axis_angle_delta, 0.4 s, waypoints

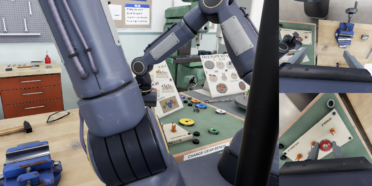R 463 -30 96, 0 -1 -100, 54 84 0, 38. L 402 194 417, 0 0 -100, 0 100 0, 110. Base. Camera -228 328 449, 86 -43 -29, -45 -90 1

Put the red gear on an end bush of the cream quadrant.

right position: -0.3 4.0 -1.4; rotation: 0.67 -0.05 0.74 0.7; gripper: 2.8
left position: 0.0 0.0 0.0
base: 0.0 0.0 0.0
